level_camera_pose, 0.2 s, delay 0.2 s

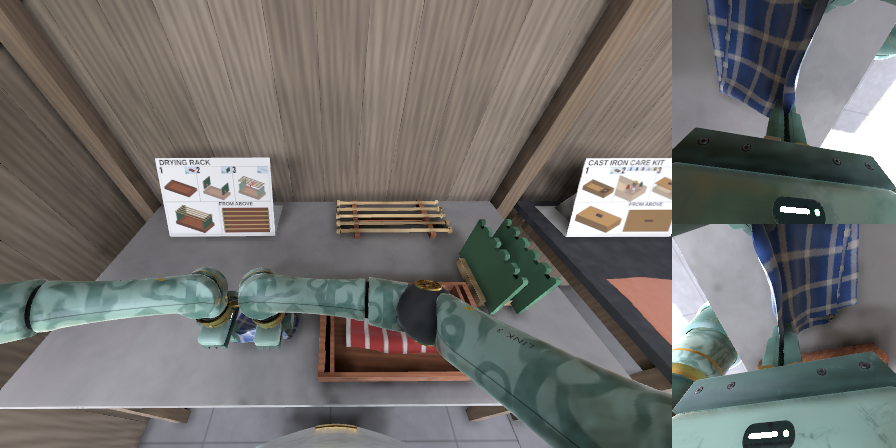R -142 591 210, -1 100 -2, -2 2 100, 3. L -253 593 212, 0 100 -1, 1 -1 -100, 3. Base. Head 0 44. Camera 665, 0 69 72, 100 0 0
R465648303499600498498502600003 L437648303500600499501499400003 B500500500 E500500

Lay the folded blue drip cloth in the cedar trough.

R468624308500599490499510599000 L440624309499599490500490401000
